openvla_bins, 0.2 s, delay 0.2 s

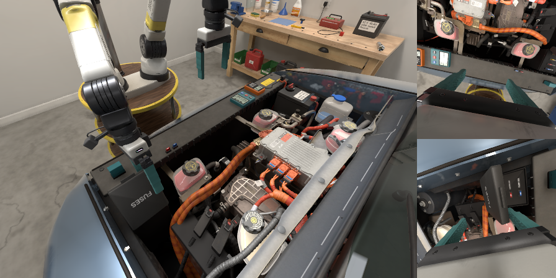R -178 118 563, 20 83 53, -65 -29 70, 110. L 18 -258 706, -1 69 72, -73 48 -48, 110. Camera 1495, 1 -69 -72

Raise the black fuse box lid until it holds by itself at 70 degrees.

131 129 124 129 128 128 255 128 128 128 128 128 128 255
